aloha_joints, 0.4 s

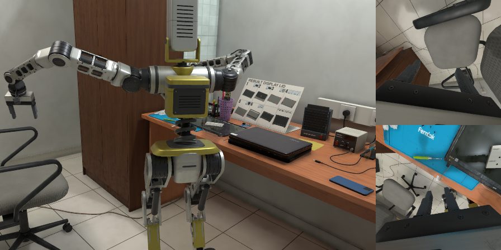R joints 112 40 -115 105 -71 61 77, 448 -109 913, 7 27 -96, -32 -91 -27, 30. L joints 22 115 -68 67 -28 57 -68, 232 709 894, 32 -5 -95, 11 99 -1, 86. Torso joints 344. Base. Camera -1358 317 1320, 93 -24 -29, -23 -97 4
[0.390, 2.013, -1.183, 1.173, -0.495, 0.992, -1.188, 0.78, 1.949, 0.691, -2.001, 1.830, -1.244, 1.060, 1.350, 0.27, 0.344, 0.000, 0.000, 0.000]

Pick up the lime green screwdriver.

[0.392, 2.010, -1.185, 1.172, -0.494, 0.991, -1.191, 0.78, 1.760, 0.361, -1.968, 1.370, -1.286, 1.200, 0.401, 0.27, 0.345, 0.000, 0.000, 0.000]
